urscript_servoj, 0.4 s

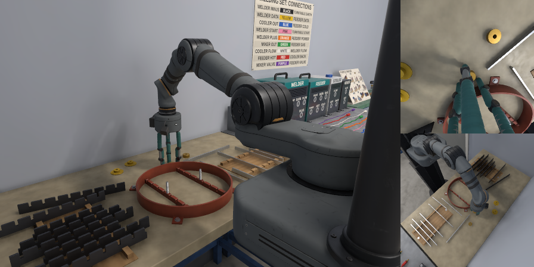R joints -4 13 62 65 -17 62 -26, 687 -71 16, 0 0 -100, 0 -100 0, 49. Torso joints 792. Base. Camera -123 482 440, 72 -63 -30, -66 -75 -1
servoj([-0.0630, 0.2309, 1.0804, 1.1363, -0.2949, 1.0817, -0.4554])
rq_move(157)
set_torso([0.792])
set_base([0.000, 0.000, 0.0000])

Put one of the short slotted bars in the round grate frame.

servoj([-0.0585, 0.2253, 1.0375, 1.1440, -0.3079, 1.1237, -0.4678])
set_base([0.000, 0.000, 0.0001])
